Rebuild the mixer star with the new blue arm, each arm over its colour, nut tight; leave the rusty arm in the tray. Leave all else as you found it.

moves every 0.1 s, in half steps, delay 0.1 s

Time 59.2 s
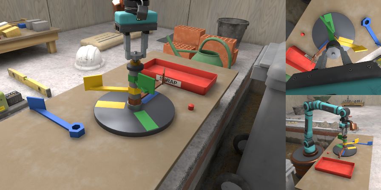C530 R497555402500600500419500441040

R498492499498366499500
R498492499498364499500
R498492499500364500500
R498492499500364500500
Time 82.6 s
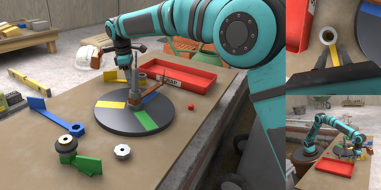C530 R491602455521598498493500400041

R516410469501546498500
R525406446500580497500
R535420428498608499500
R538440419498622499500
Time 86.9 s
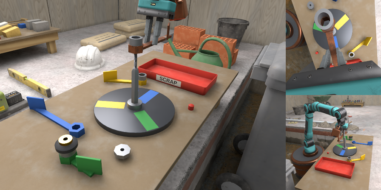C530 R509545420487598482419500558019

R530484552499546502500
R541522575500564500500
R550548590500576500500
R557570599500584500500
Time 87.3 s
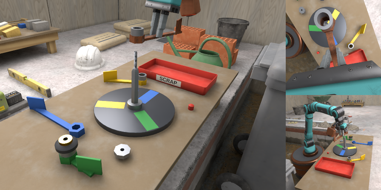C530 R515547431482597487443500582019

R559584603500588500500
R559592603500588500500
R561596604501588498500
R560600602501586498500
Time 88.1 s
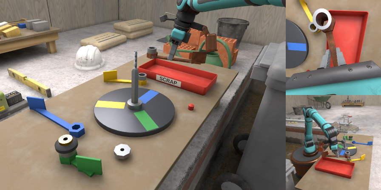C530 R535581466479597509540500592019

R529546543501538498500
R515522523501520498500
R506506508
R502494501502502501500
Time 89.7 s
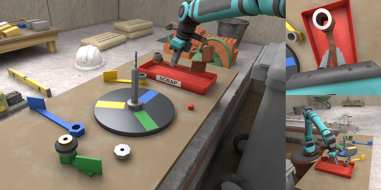C530 R538588472481597513555500583019

R499556492
R501556493500502500500
R501544496
R501530496
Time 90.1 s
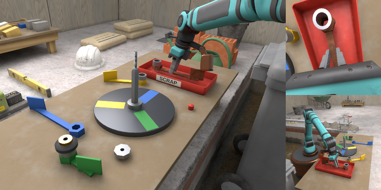C530 R538598471481597513556500583019

R500514497
hold
hold
hold
R500498497500500500540
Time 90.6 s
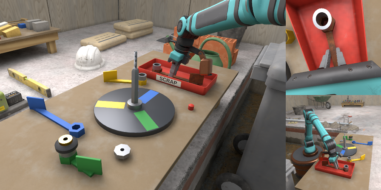C530 R538601471481597513556500583019

hold
hold
hold
hold
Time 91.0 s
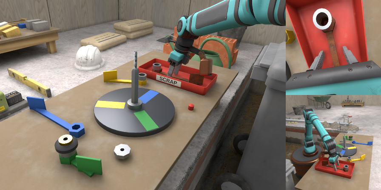C530 R538601471481597513556500583059

hold
R498484499
R497462500
R482438508497500495500
R459422523492500488500
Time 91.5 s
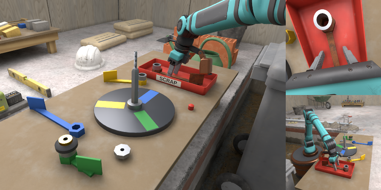C530 R538598471481597512556500583059

R436424538486500480500
R422432549484500476500
R424454546484500476500
R438478536487500481500
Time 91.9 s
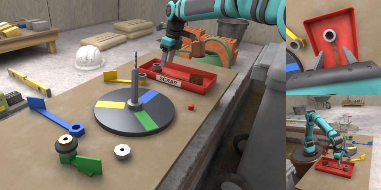C530 R527586478493600505556500583059

R461498522492500488500
hold
R494500500
hold
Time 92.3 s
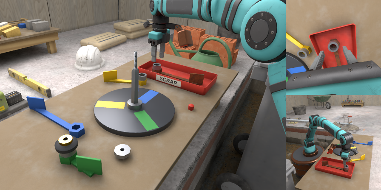C530 R521586482500600500556500583059

hold
hold
hold
R498516499
R498534499
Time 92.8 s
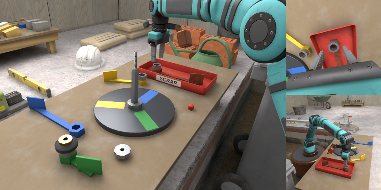C530 R521586482500600500556500583059

R498546499
R500542497
R500532497
R500524497
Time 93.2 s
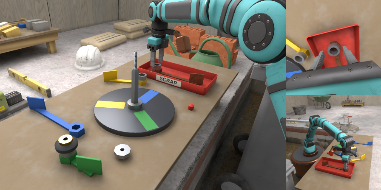C530 R520593482500600500556500583059

R501514498
hold
hold
R500496497
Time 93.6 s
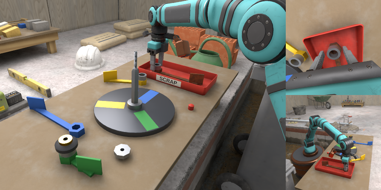C530 R520596482500600500556500583059

hold
R500498497500500500460
R500498497500500500460
R500496497500500500460
R500496497500500500490
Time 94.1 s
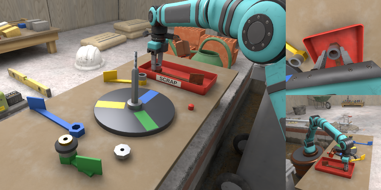C530 R520596482500600500556500583039

R498492496500498500490
R491472489500492500490
R476450479500480500500
R442438453502452501500
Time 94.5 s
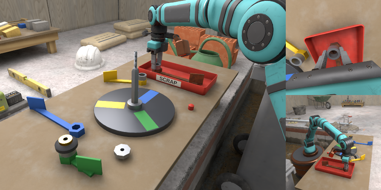C530 R519593481500600499553501585039

R409444428502426501500
R387456404500406500500
R381466390501396498500
R384474383500392500500
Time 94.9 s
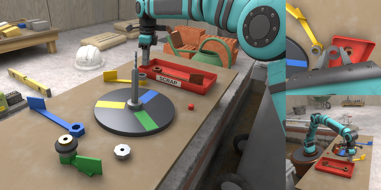C530 R502585467500600500506500600039

R390476377500390500500
R393480372499388502500
R397484368500386500500
R405488361499386502500
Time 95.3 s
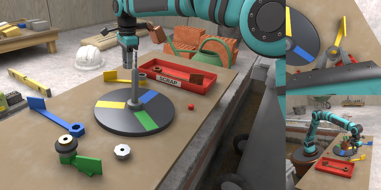C530 R485583449501600500450500586039

R414490358500386500500
R423490353499386502500
R429494350499386502500
R437496346499388502500
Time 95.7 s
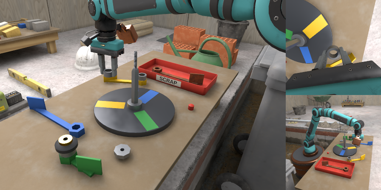C530 R469581421501600500404501527039

R442500343499388502500
R452504341499388502500
R458508340499390502500
R466514342499394502500
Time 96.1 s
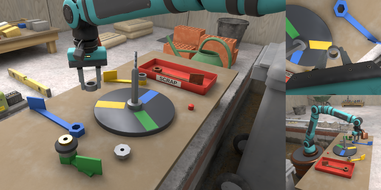C530 R460583394501600500408501461039

R473520350499402502500
R483528378499422502500
R490530413499444502500
R498524453499470502500
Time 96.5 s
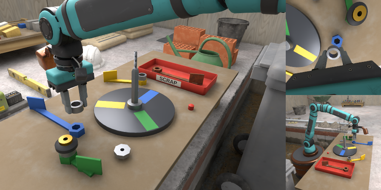C530 R456587372500600501439501421039

hold
hold
hold
hold
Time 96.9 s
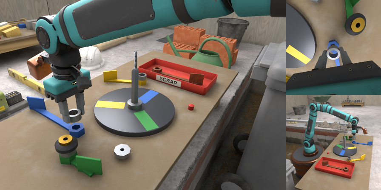C530 R456589370500600500443500418039

hold
hold
R503498503
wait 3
R501496498
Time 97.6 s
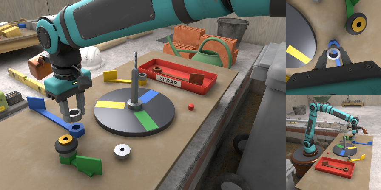C530 R456589370500600500443500418039

hold
R501508498
R501528498
R501544498
R501544498
R501528498
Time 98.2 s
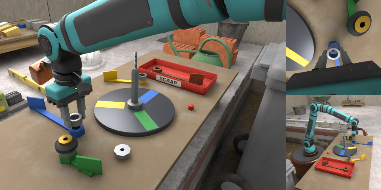C530 R456595370500600500443500418039

hold
R503502500
hold
hold
R501498498500500500514
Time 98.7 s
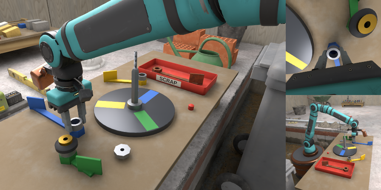C530 R456597370500600500443500418039

hold
hold
hold
R502486501
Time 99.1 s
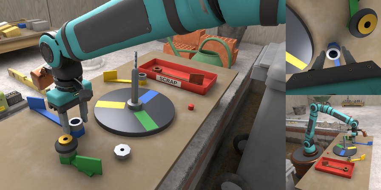C530 R456597370500600500443500418053

R500464500
R492448506498500496500
R474448518495500490500
R450466534489500482500
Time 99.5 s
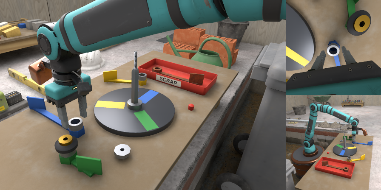C530 R454590371502600499443500418053

R427488551483500477500
R422504554482500474500
R433510548484500479500
R456508530490500484500
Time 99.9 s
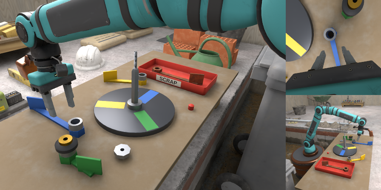C530 R442590380515598490443500418053

hold
R493498505
hold
hold
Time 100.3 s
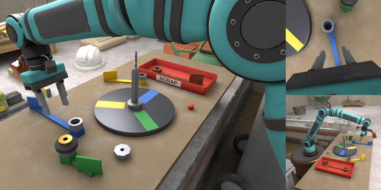C530 R439590382519597488443501418053

hold
R501518498
R501538498
R500552500
R500550500
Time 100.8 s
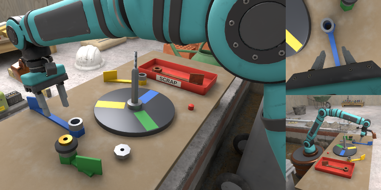C530 R439595382519597488443501418053

R503540500
R503530500
R503518500
hold
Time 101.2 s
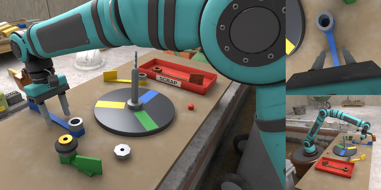C530 R439602382519597488443501418053

hold
hold
R501498498499500502460
R501498498500500500460
R501498498500500500460
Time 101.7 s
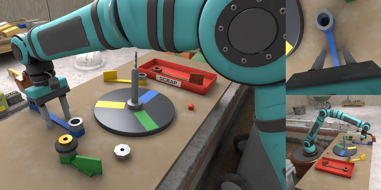C530 R439603382519597488443500418053

R500496500500500500468
hold
hold
R503492500
R506466502500502500500
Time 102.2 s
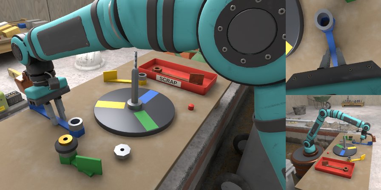C530 R439603382519597487443500418019

R512434505500506500500
R534394516500520500500
R559368527500536500500
R583362542500550500500
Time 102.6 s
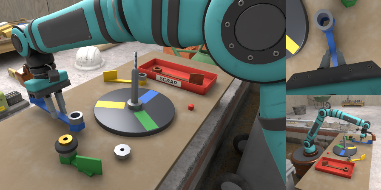C530 R441595382518597487440500420019

R596366548500558500500
R605378553500564500500
R609384557500568500500
R615390559500572500500
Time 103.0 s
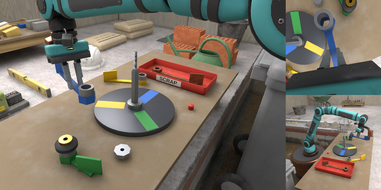C530 R458570391511597481414500449019

R618394562501572498500
R621400561501574498500
R623404563501576498500
R626412565500578500500
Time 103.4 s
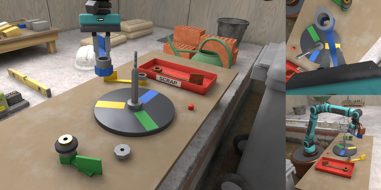C530 R478553402502597478400500491019

R627422567500580500500
R623442566498576499500
R612464559498570499500
R586496544500552500500
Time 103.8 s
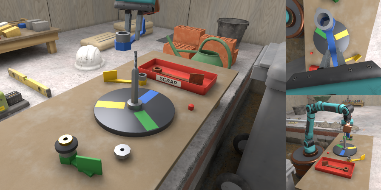C530 R500542414491597479407500538019

R555520528501534498500
R526522512
R509512502
R501500498500500500500
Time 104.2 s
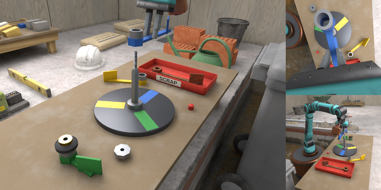C530 R509544419488597481417500556019

hold
hold
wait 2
R500492494
hold
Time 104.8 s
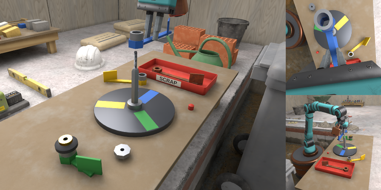C530 R509545419488597481417500556019

hold
hold
hold
R500518497499500502500
R500544497
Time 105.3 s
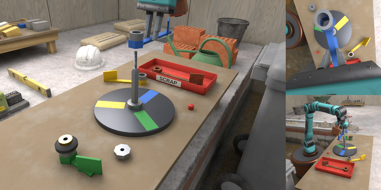C530 R509546419488597481417500556019

R500568497
R500574497
R501562496
R503550497
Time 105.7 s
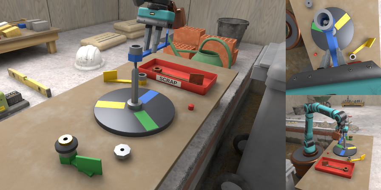C530 R509557419487597481417500556019

R501536498
R501532498
R500534497
R500542497
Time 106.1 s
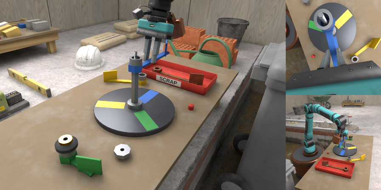C530 R509566419487597481417500556019

R501554498
R501564498
R501570498
R500572497
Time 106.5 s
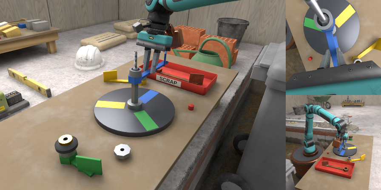C530 R509576419487597481417500556019

R500570497
R500566497
R501556498
R503540497
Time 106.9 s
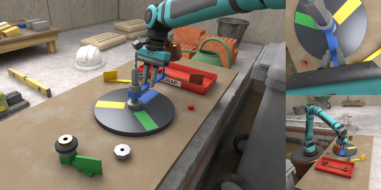C530 R509590419487597481417500556019

R501520498
hold
hold
hold
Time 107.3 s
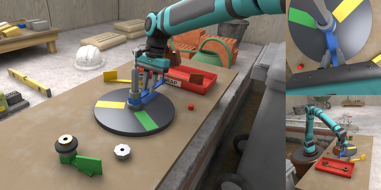C530 R509594419487597481417500556019

R500498497500500500522
hold
hold
hold
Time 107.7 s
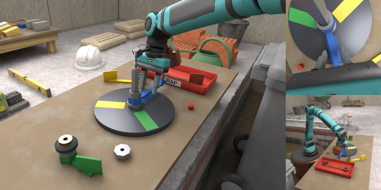C530 R509594419487597481417500556041

R501494498500498500500
R497476503500490500500
R494458510501476498500
R484454528501444498500
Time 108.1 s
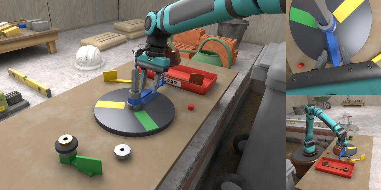C530 R508591420488597480414500551041

R475464547501414498500
R470480563500388500500
R466488571500378500500
R466490574502374501500
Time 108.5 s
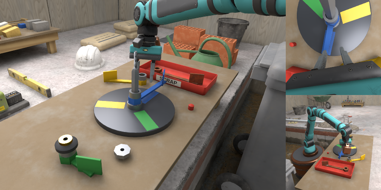C530 R504586429501597478400500496041

R465494575502374501500
R465498575502372501500
R465502575502374501500
R465506575502376501500
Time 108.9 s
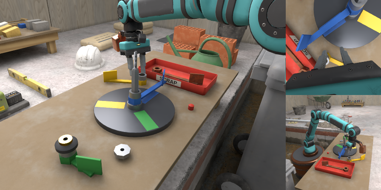C530 R498586443516598485431500428041

R465512572500382500500
R469518561500402500500
R478522544500428500500
R488516524500458500500
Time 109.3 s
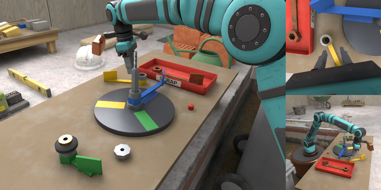C530 R492589453521598496481500402041

hold
hold
hold
hold
R501518498
